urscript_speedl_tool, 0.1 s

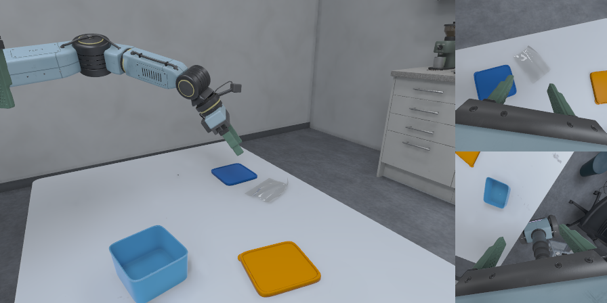R -314 68 332, 0 100 0, -28 0 -96, 110. L 21 280 776, 53 85 3, 1 3 -100, 70. Camera 425, -1 36 93, 100 3 0

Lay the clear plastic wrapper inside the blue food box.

speedl(in_tool([0.000, 0.000, 0.000, 0.00, 0.00, 0.00]), a=5) # right
rq_move(0) # right
speedl(in_tool([0.009, 0.014, 0.216, 0.04, 0.36, -0.23]), a=5) # left
rq_move(93) # left
